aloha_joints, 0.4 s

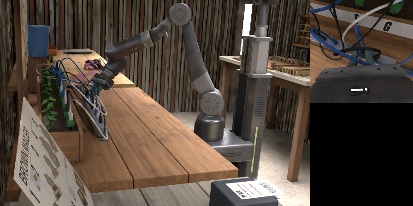R joints 22 30 84 50 44 -78, 615 -148 858, 64 30 -70, 43 -90 0, 21. Torso joints 277. Base. Camera 843 1543 1275, -30 -92 -25, -95 30 5
[0.391, 0.527, 1.463, 0.868, 0.761, -1.363, 0.19, 0.277, 0.000, 0.000, 0.000]

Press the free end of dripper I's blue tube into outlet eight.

[0.463, 0.411, 1.498, 0.825, 0.864, -1.339, 0.40, 0.277, 0.000, 0.000, 0.000]
